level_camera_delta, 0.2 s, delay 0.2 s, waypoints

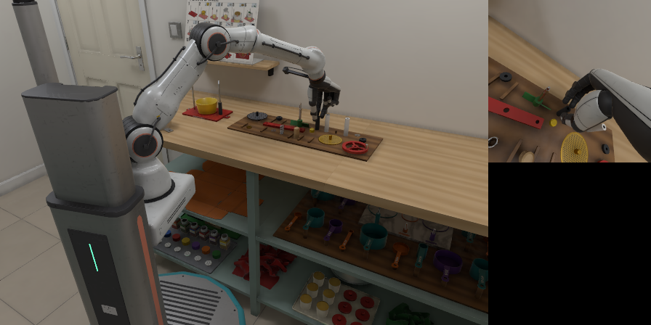R 292 560 1436, 0 100 0, 57 0 82, 23, tips 22 45 176, 34 89 178, 9 89 178, -14 57 94, -30 56 85. Base. Camera 1495, -1 48 88, 100 3 0

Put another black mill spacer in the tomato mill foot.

R501505500499501500499t500500500i500500500m500500500r500501498l500500500 B500500500
